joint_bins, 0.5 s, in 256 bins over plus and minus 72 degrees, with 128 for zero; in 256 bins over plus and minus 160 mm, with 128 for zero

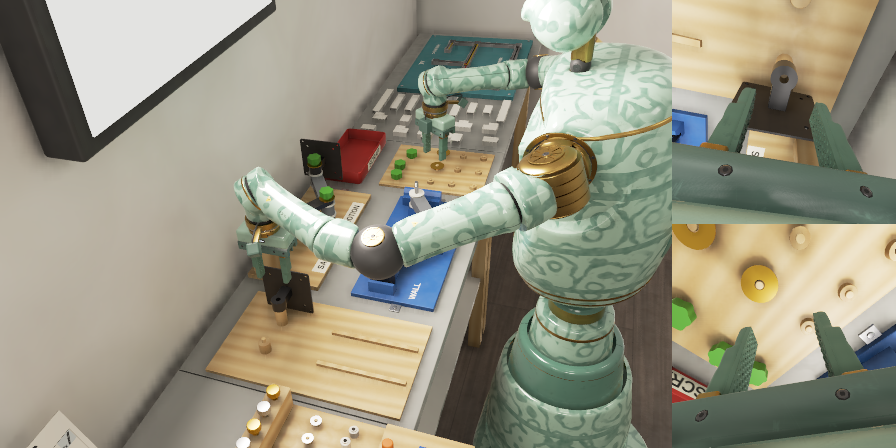R joints 47 57 -47 105 104 -116 16, 446 -334 77, 0 1 -100, -87 50 0, 52. L joints 78 41 -66 67 112 -116 -26, 585 342 141, 0 -1 -100, 100 6 0, 50. Torso joints 334. Base. Camera -27 1202 1018, 38 -71 -59, -91 -41 -8

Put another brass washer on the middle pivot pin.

123 130 131 120 124 135 115 121 128 128 128 128 128 128 128 117 128 128 128 128
